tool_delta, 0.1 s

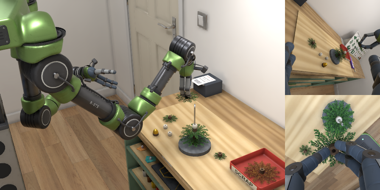R 137 746 1381, 0 100 1, -31 1 -95, 7, tips 0 -13 145, 12 12 146, -12 11 147. L -185 783 1624, 96 22 -15, 8 -77 -63, 126, tips 0 75 145, 12 -74 147, -12 -74 147. Base. Camera 1005, -3 48 88, 100 6 0

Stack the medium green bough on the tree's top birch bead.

R534518499499501504493t500507498i500496498m500495498 L500500500 B500500500
